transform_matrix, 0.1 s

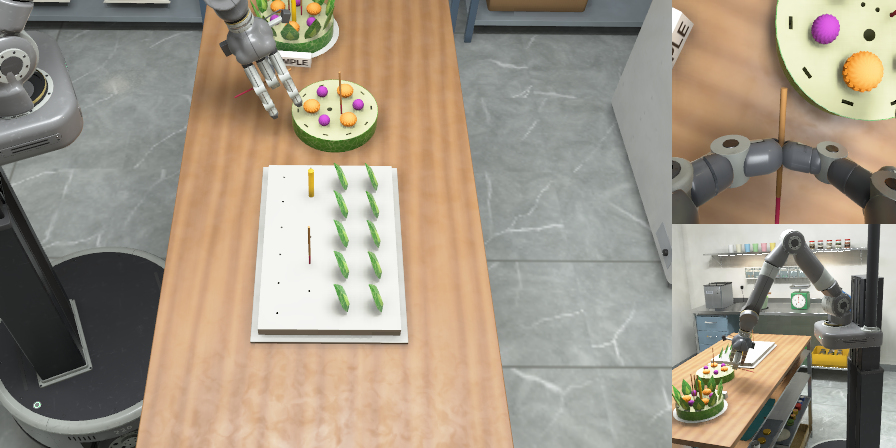R 592 33 91, 33 -6 -94, -9 -100 4, 0, tips 0 -13 158, 30 95 177, 0 7 160, -30 94 176. Base. Camera 183 -1234 1293, 25 55 -80, 92 -40 1
matrix: 0.941 -0.086 0.327 0.592 -0.069 -0.996 -0.062 0.033 0.330 0.036 -0.943 0.091; gripper: 0.000; thumb: 0.000 -0.013 0.158; index: 0.030 0.095 0.177; middle: 0.000 0.007 0.160; ring: -0.030 0.094 0.176
base: 0.000 0.000 0.000

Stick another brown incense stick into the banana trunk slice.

matrix: 0.859 0.011 0.513 0.612 0.024 -1.000 -0.020 0.015 0.512 0.030 -0.858 0.113; thumb: 0.000 -0.010 0.156; index: 0.030 0.094 0.177; middle: 0.000 0.002 0.157
